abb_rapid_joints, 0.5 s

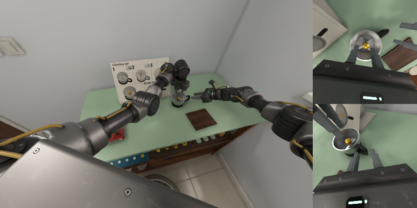R joints 77 20 -101 51 -22 32 -115, 731 -72 82, 26 79 -56, 95 -31 0, 35. L joints 62 -15 2 42 -53 -99 -135, 698 40 110, 14 -6 -99, -31 -95 1, 37. Torso joints 788. Base. Head 18 49. Camera 124 23 621, 62 20 -75, 31 -95 0
T_ROB_R: MoveAbsJ [77.1,19.5,-100.6,50.6,-22.1,32.1,-115.3], vmax, fine, tool0;
T_ROB_R: g_MoveTo 34.7;
T_ROB_L: MoveAbsJ [61.8,-14.7,2.2,42.0,-52.6,-98.9,-135.0], vmax, fine, tool0;
T_ROB_L: g_MoveTo 36.7;
Set_torso [787.9];
Set_base [0.0,0.0,0.0];
Set_head [18.0,49.0];

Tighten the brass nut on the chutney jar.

T_ROB_R: MoveAbsJ [90.7,23.6,-104.3,61.1,-35.7,28.8,-110.2], vmax, fine, tool0;
T_ROB_L: MoveAbsJ [55.5,-14.4,14.2,64.0,-59.6,-104.7,-128.3], vmax, fine, tool0;
